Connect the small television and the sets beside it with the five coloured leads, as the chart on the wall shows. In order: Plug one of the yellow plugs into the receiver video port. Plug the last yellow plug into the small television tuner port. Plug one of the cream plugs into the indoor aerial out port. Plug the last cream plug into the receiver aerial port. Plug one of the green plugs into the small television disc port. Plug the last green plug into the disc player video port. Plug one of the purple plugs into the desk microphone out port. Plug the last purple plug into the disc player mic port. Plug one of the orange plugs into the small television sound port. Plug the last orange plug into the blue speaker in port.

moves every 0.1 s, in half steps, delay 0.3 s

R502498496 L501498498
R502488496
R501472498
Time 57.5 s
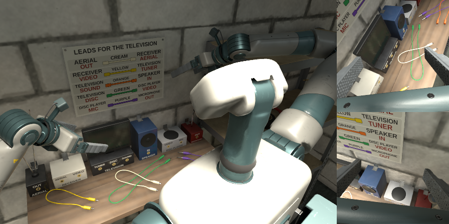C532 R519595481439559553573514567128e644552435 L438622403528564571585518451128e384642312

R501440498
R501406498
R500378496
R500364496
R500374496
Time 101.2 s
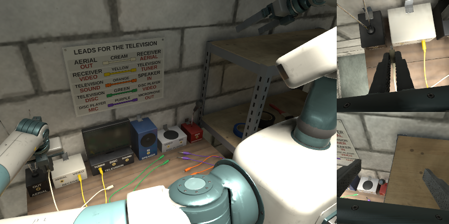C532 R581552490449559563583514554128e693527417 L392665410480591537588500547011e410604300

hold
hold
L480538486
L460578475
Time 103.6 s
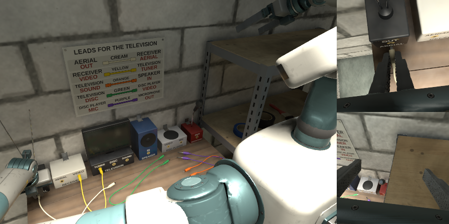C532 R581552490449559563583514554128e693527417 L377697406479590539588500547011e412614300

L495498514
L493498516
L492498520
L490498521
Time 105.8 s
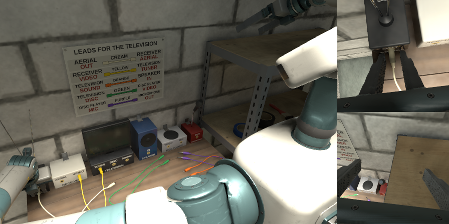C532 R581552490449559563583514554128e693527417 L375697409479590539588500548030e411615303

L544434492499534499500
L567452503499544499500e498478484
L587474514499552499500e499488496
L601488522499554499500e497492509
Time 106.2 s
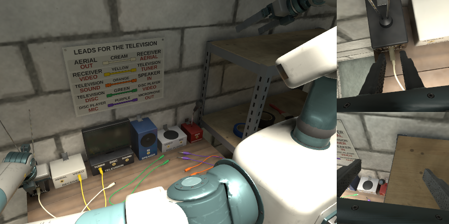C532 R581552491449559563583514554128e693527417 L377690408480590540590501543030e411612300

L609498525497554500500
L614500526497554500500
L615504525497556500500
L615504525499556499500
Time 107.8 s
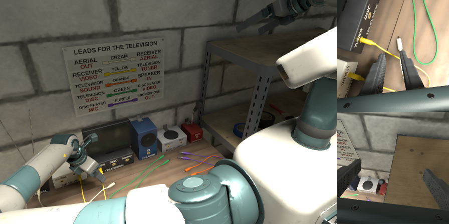C532 R581552491449559563583514554128e693527417 L437688421525592532580500439030e411616315

hold
L501500499500502500500
hold
hold
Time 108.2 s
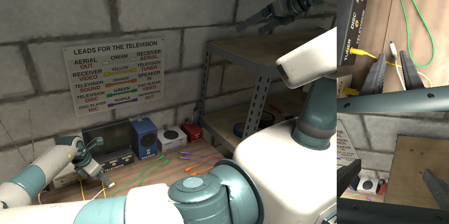C532 R581552491449559563583514554128e693527417 L440692421528592529572500431030e411618318

hold
L504506501500494500493
L509514506500488500500
L516528510501480499500
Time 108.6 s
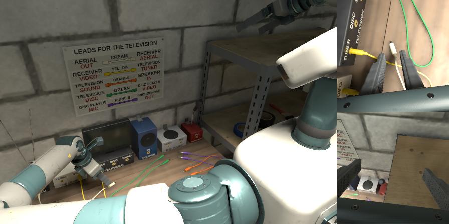C532 R581552491449559563583514554128e693528417 L440693421528592529572500430030e411618318

L520540514501474499500
L520544514501474501500
L517542514501478501500
L513532510
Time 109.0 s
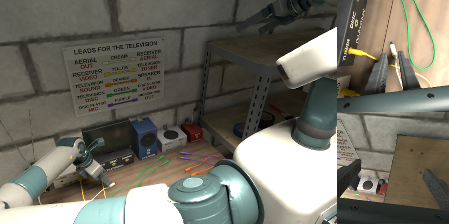C532 R581552491449559563583514554128e693527417 L441695422527591530575499434023e412619319

L509520508
L504510504
hold
hold
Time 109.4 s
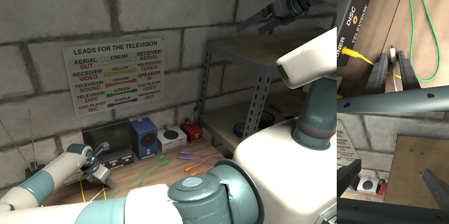C532 R581552491449559563583514554128e693527417 L444701424523591533582500443023e413623320

hold
L501498499500500500477
hold
hold
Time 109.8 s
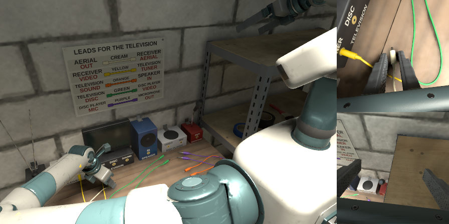C532 R581552491449559563583514554128e693527417 L444703425523591534583500444023e413623321

hold
L501500499
L501504499
L501508499
L501510499
L501512499
hold
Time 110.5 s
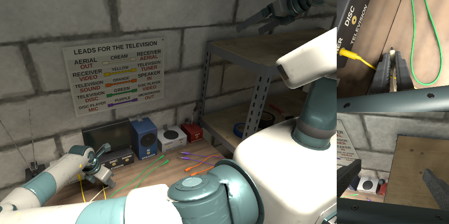C532 R581552491449559563583514554128e693527417 L444703425523591534583500444011e413623321

hold
hold
hold
L501514499
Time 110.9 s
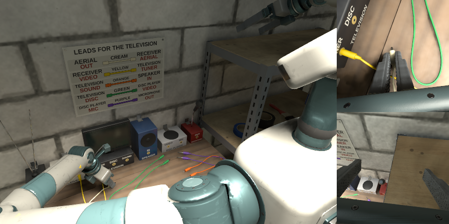C532 R581552490449559563583514554128e693527417 L444703425523591535583500444011e413624320

L501516499
L501518499
L501518499
hold
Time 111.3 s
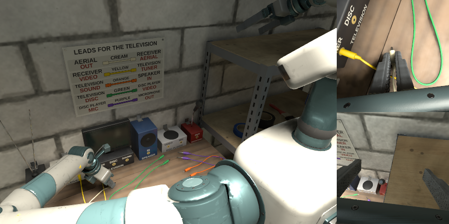C532 R581552490449559563583514554128e693527417 L444703425523591534583500444011e413624320

hold
hold
L501504499
L501488499
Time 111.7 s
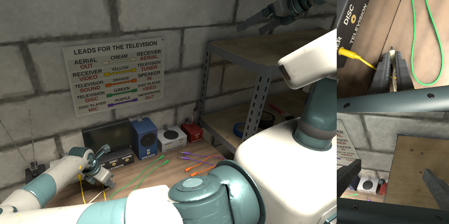C532 R581552490449559563583514554128e693527417 L444704425523591535583500444011e413624320

L501462499
L497432497499498501500
L486400495500490500500
L476384491500484500500
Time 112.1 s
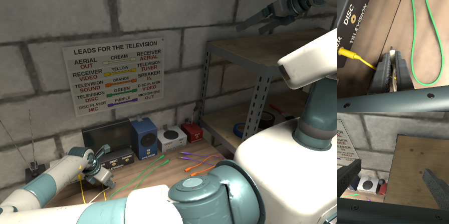C532 R581552491449559563583514554128e693527417 L444704425523591534583500444011e413624321

L462374488500476500500
L450370488500470500500e487440471
L443372487500466500500e488440469
L437380484500464500500
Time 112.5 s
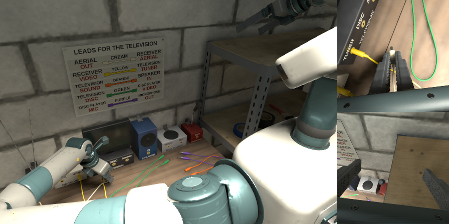C532 R581552491449559563583514554128e693528417 L443692425521591535585500447011e412619319

L437418481500462500500
L435462479500458500500
L430512477500454500500
L426548476501450499500
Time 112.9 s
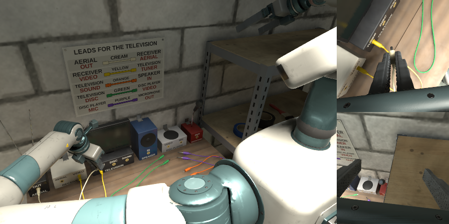C532 R581552491449559563583514554128e693527417 L434673423515591538593500462011e410610314

L426570476501448499500
L425578474501448501500
L426580473501448501500
L426582473501448501500
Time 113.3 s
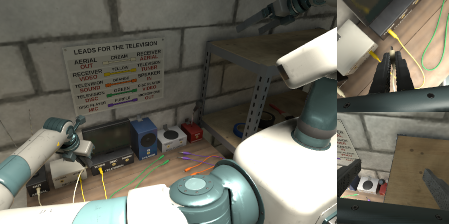C532 R581552490449559563583514554128e693527417 L424670420507591540599500484011e410608308

L429582473501448501500
L434584473501450501500
L446586478501452501500e504526507
L463586484501456501500
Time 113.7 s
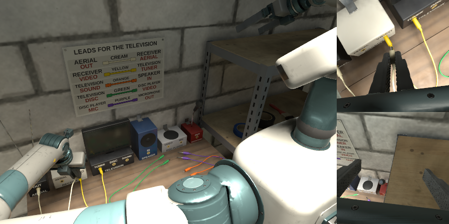C532 R581552490449559563583514554128e693527417 L412683416496591541599499512011e411611304

L479572490501466501500
L491556494500474500500
L497532497
L500516497499492501510
